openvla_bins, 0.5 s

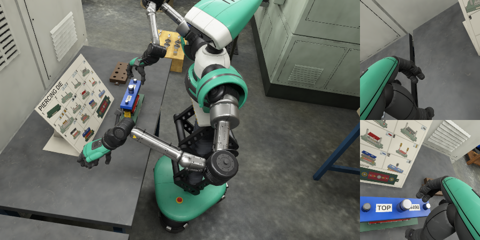R -210 -199 1245, -11 69 71, -79 -49 36, 59, tips 15 10 124, 24 84 125, 7 84 125, -10 41 66, -21 39 60. L -303 153 940, -11 70 71, 98 -2 18, 54, tips 15 -12 124, 24 -81 126, 6 -82 126, -10 -40 66, -21 -39 59. Base. Camera 1849, 11 -70 -70

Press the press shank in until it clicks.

175 112 121 128 128 128 185 128 128 128 128 128 128 128 128 128 128 128 128 128 128 128 128 128 128 128 128 128 145 128 128 128 128 128 128 128 128 128 128 128 128 128 128 128 128 128 128
